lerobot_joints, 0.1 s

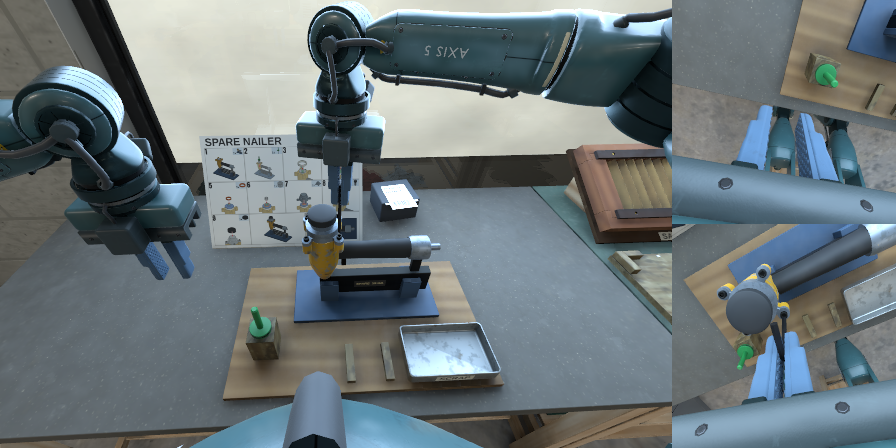R joints 108 17 -97 84 -72 90 -100, 473 -30 324, -1 0 -100, -23 -97 0, 4. L joints 90 55 -76 124 -83 101 -110, 367 201 290, 1 -1 -100, 0 -100 1, 24. Torso joints 458. Base. Head -3 42. Camera 113 -4 592, 74 -4 -67, -5 -100 0
{"right_j1.pos": 108.1, "right_j2.pos": 16.6, "right_j3.pos": -96.9, "right_j4.pos": 84.5, "right_j5.pos": -72.1, "right_j6.pos": 90.2, "right_j7.pos": -100.0, "right_grip.pos": 4, "left_j1.pos": 89.6, "left_j2.pos": 54.8, "left_j3.pos": -76.0, "left_j4.pos": 123.7, "left_j5.pos": -82.7, "left_j6.pos": 100.9, "left_j7.pos": -110.2, "left_grip.pos": 22, "t1.pos": 457.7, "forward.pos": 0.0, "left.pos": 0.0, "turn_left.pos": 0.0, "pan.pos": -3.0, "tilt.pos": 42.3}

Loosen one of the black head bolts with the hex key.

{"right_j1.pos": 109.9, "right_j2.pos": 15.9, "right_j3.pos": -98.6, "right_j4.pos": 84.4, "right_j5.pos": -70.4, "right_j6.pos": 89.3, "right_j7.pos": -73.4, "right_grip.pos": 0, "left_j1.pos": 89.6, "left_j2.pos": 54.9, "left_j3.pos": -76.0, "left_j4.pos": 123.7, "left_j5.pos": -82.7, "left_j6.pos": 100.8, "left_j7.pos": -110.2, "left_grip.pos": 22, "t1.pos": 457.7, "forward.pos": -0.2, "left.pos": 0.1, "turn_left.pos": 0.0, "pan.pos": -3.0, "tilt.pos": 42.3}
